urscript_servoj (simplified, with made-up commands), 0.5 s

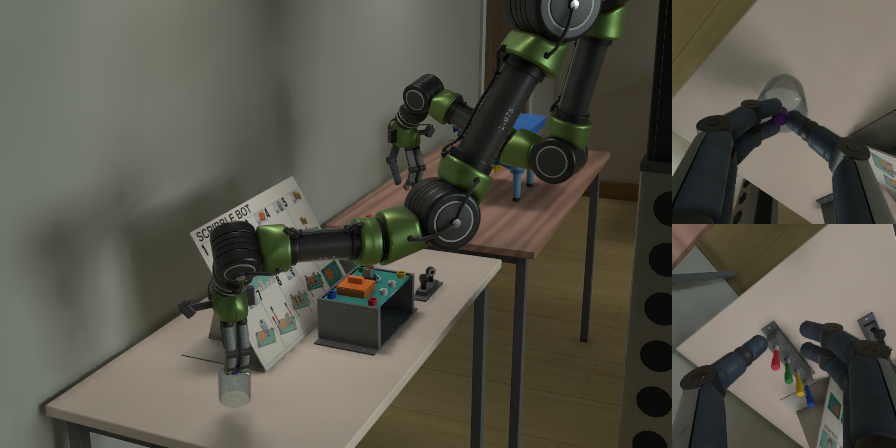R joints 6 5 110 -15 -78 -158, 539 -297 953, 0 0 -100, -87 49 0, 30, tips 0 -24 146, 12 23 146, -12 23 147. L joints 43 23 69 40 -91 94, 518 533 862, 0 0 -100, 71 -70 0, 3, tips 0 10 145, 12 -10 146, -12 -10 147. Torso joints 694. Base. Camera -260 1708 1579, 42 -85 -32, -90 -43 -2
right: servoj([0.1083, 0.0902, 1.9204, -0.2634, -1.3583, -2.7639])
right: rq_move(193)
right: set_thumb([0.000, -0.024, 0.146])
right: set_index([0.012, 0.023, 0.146])
right: set_middle([-0.012, 0.023, 0.147])
left: servoj([0.7532, 0.4085, 1.2129, 0.7001, -1.5807, 1.6328])
left: rq_move(249)
left: set_thumb([0.000, 0.010, 0.145])
left: set_index([0.012, -0.010, 0.146])
left: set_middle([-0.012, -0.010, 0.147])
set_torso([0.694])
set_base([0.000, 0.000, 0.0000])

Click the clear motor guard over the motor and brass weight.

right: rq_move(195)
right: set_middle([-0.012, 0.023, 0.146])
left: servoj([0.5544, 0.1681, 1.7342, 0.6745, -1.6723, 1.9601])
left: rq_move(255)
left: set_thumb([0.000, -0.001, 0.140])
left: set_index([0.012, -0.001, 0.142])
left: set_middle([-0.012, 0.002, 0.142])
set_base([0.000, 0.000, -0.0002])
